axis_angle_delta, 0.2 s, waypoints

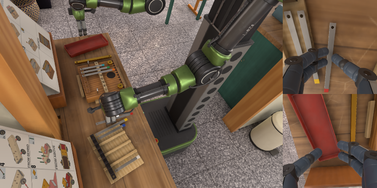R 527 -344 146, -1 0 -100, -1 100 0, 28, tips 0 -23 145, 12 22 147, -12 22 147. L 519 147 29, 0 0 -100, 1 -100 0, 5, tips 0 12 145, 12 -10 146, -12 -11 147. Base. Camera 618 556 808, -30 -51 -81, -92 36 12

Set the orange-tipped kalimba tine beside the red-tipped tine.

right position: 0.0 0.0 0.0; gripper: 2.9; thumb: 0.0 0.0 0.0; index: 0.0 0.0 0.0; middle: 0.0 0.1 0.0
left position: 0.1 -2.8 3.0; rotation: 0.39 0.85 -0.34 0.1; gripper: 0.5; thumb: 0.0 0.0 0.0; index: 0.0 0.0 0.0; middle: 0.0 0.0 0.0
base: 0.0 0.0 0.0
